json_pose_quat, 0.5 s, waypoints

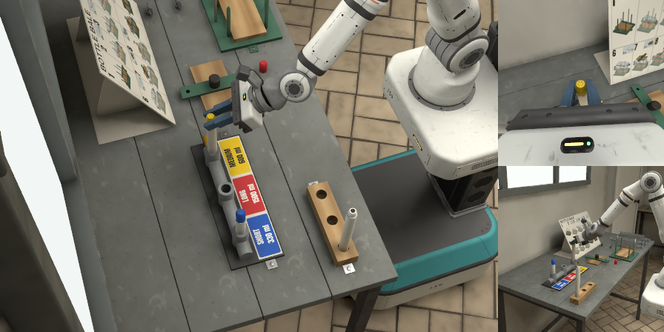R 658 1 182, 80 -23 -56, -28 -96 0, 20. Base. Camera 937 976 1617, -19 -49 -85, -94 34 1
{"arm": {"position": [0.658, 0.001, 0.182], "rotation": [0.068, 0.874, -0.125, 0.465], "gripper": 0.020}, "base": [0.000, 0.000, 0.000]}

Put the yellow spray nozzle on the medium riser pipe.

{"arm": {"rotation": [0.069, 0.873, -0.124, 0.467], "gripper": 0.046}}
